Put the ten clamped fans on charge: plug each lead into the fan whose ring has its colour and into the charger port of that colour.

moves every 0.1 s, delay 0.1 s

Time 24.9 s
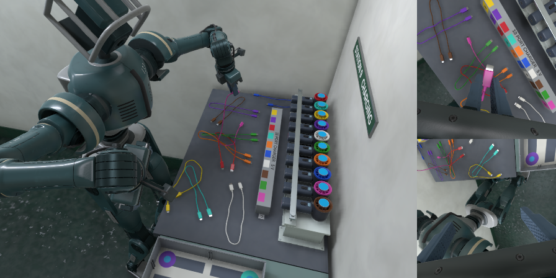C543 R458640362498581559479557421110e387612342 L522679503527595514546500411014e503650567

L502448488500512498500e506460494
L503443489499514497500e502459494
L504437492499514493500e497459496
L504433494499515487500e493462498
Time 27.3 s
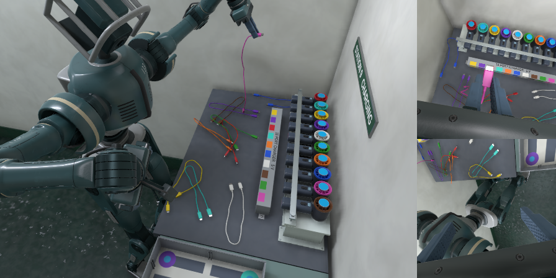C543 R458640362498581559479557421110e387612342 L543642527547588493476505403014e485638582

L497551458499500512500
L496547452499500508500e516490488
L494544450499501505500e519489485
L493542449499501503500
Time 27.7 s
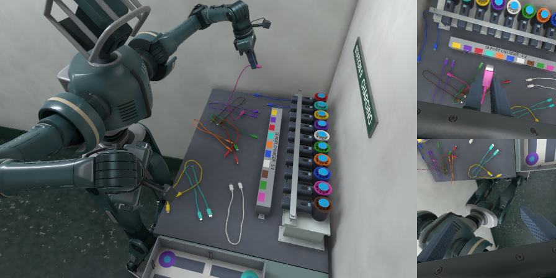C543 R458640362498581559479557421110e387612342 L541663508534594492475501403014e492635577

L494543448
L495542448
L494542448
L494542448
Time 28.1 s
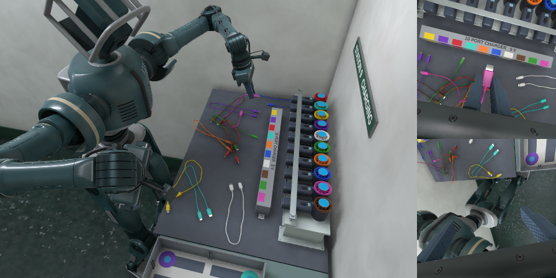C543 R458640362498581559479557421110e387612342 L538680488532594492475501403014e501633568

L494543448e532502453
L495542448e529503451
L495542448
L495542448
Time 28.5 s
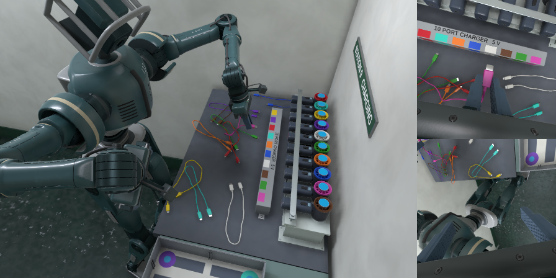C543 R458640362498581559479557421110e387612342 L534702464532594492475501403014e517636542

L495542448
L495542448e512521444
L495542448e507522442
L496543449
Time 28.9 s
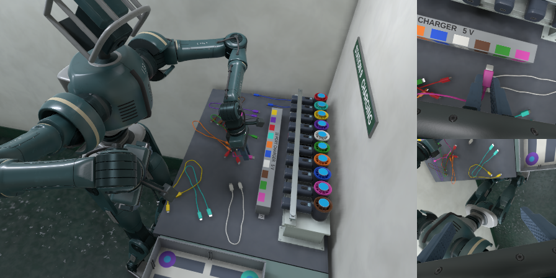C543 R458640362498581559479557421110e387612342 L531721442532594492475501403014e523645517

L497544453
L498543458499500500500
L501539471
L504535485e492520480
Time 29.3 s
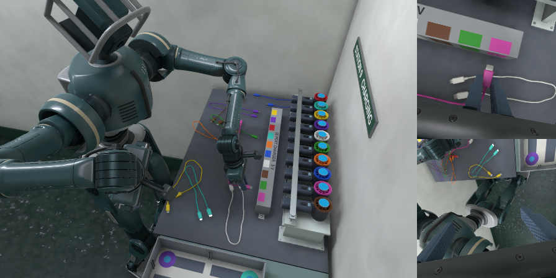C543 R458640362498581559479557421110e387612342 L529740425532595492475500403014e520658498

L506525494
L506514497
L503507499
hold
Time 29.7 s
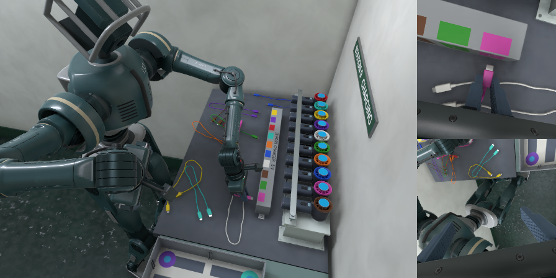C543 R458640362498581559479557421110e387612342 L531748423532594492475500403014e518663495

hold
hold
hold
hold
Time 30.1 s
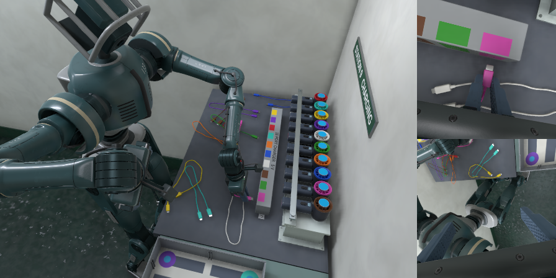C543 R458640362498581559479557421110e387612342 L531748423532594492475500403014e518663495

hold
hold
hold
hold
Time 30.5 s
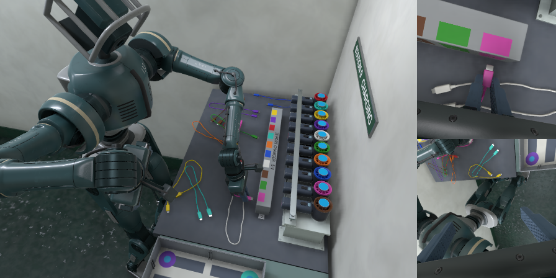C543 R458640362498581559479557421110e387612342 L531748423532594492475500403014e518663495

hold
hold
hold
L503500500
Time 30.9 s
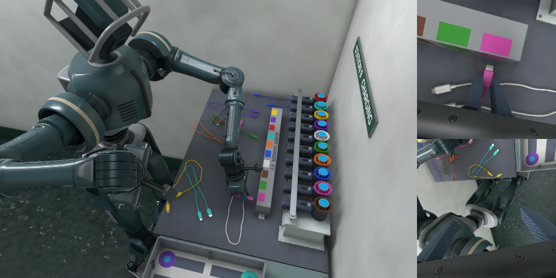C543 R458640362498581559479557421110e387612342 L531748423532594492475500403014e518663495

L505500499
L506500499
L505500499
L505500499
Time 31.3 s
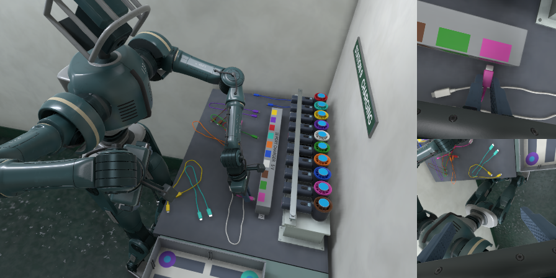C543 R458640362498581559479557421110e387612342 L533748423532594492475500403014e518663495

L504500498
L505500498500500499500
L507500498
L509500498499500499500
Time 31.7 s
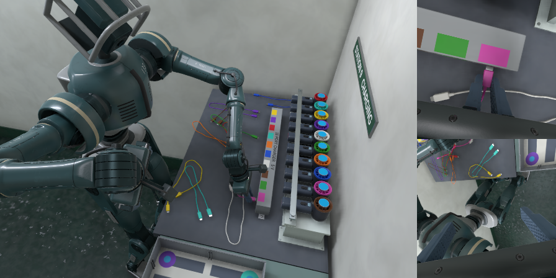C543 R458640362498581559479557421110e387612342 L535748422533594492475500403014e518663495

L512501498499500498500
L513501497
L512501498
hold
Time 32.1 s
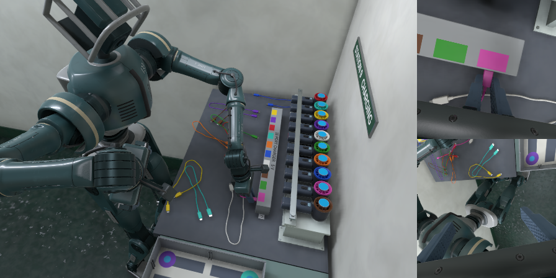C543 R457640362498581559479557421110e387612342 L536748422533594492475500403014e517663494

L510501498
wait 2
L506500499
L501500500500500500500
hold
L501500500
